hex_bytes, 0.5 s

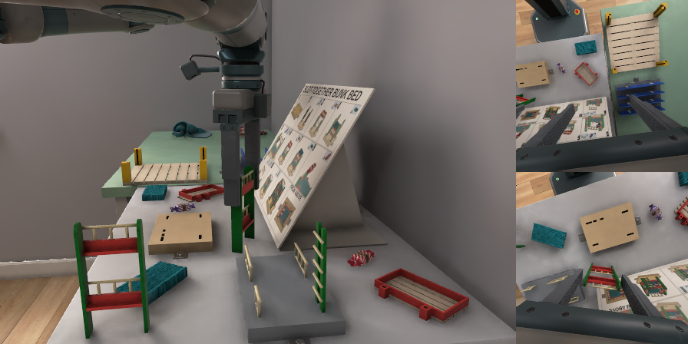R -26 185 646, 0 100 1, 30 0 95, 88. L -74 40 1014, 0 100 0, -13 0 99, 128. Base. Camera 1085, 0 23 97, 100 0 0

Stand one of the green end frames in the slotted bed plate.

7F88087FE809803800750800800800800800800000800800800
